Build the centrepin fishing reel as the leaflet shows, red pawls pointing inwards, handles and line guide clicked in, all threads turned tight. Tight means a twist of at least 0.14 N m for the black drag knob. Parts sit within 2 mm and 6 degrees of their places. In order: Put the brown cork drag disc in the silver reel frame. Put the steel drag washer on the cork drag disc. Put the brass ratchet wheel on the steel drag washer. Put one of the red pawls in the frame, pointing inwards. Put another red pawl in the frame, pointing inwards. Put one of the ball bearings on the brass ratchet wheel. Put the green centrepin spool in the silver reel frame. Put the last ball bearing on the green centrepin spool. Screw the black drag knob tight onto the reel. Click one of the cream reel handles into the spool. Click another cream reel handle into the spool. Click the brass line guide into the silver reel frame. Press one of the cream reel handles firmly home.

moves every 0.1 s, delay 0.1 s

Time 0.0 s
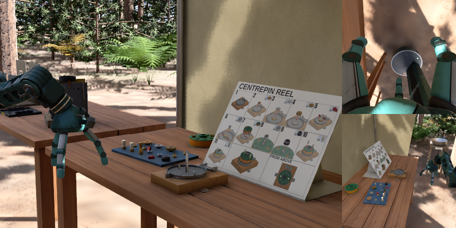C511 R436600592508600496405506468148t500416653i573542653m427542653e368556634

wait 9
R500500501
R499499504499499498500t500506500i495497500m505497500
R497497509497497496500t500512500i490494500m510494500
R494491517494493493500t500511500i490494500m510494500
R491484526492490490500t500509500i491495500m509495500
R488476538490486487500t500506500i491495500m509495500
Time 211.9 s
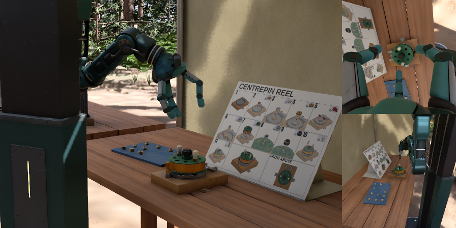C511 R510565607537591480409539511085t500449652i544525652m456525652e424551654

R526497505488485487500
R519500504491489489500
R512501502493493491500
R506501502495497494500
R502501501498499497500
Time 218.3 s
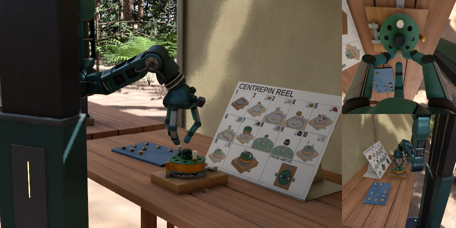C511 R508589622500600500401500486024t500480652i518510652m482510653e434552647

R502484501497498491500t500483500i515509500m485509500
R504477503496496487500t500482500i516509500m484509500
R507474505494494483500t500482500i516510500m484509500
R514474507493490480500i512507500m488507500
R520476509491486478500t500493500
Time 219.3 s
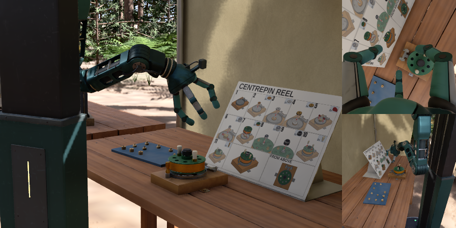C511 R526571628558580487428544447084t500449652i544525652m456525653e422550653

R511501504495493490500
R505500502497496493500
R502500501
R501501500499500499500
hold
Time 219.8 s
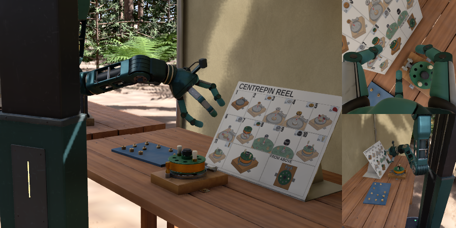C511 R530571630570571488439549438084t500449652i544525652m456525653e421550653

R500500500
hold
hold
hold
hold
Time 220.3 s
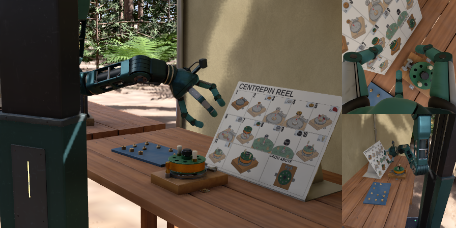C511 R530571630570571487439549438084t500449652i544525652m456525653e420550653

hold
hold
hold
hold
hold
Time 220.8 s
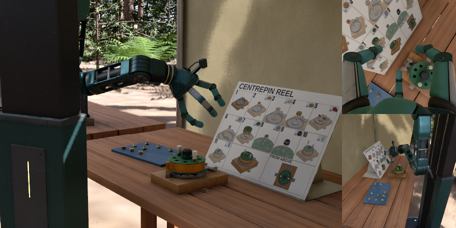C511 R530571630570571487439549438084t500449652i544525652m456525653e420550653

done
